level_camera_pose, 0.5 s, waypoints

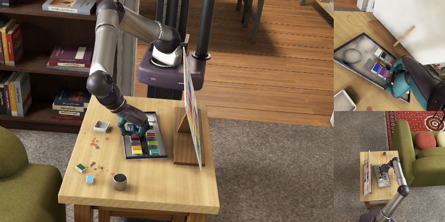R -41 803 1140, 0 100 0, 98 0 18, 3, tips 18 33 106, 18 61 107, 6 43 70, -10 40 62, -21 39 56. Base. Camera 818, 4 52 85, 100 -9 0
R490701535500600500598500518003t500500500i500500500m500500500r500500500l500500500 B500500500

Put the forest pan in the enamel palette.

R470698512494598482595500469022t499488500i498512501m500501505r500500504l500500503
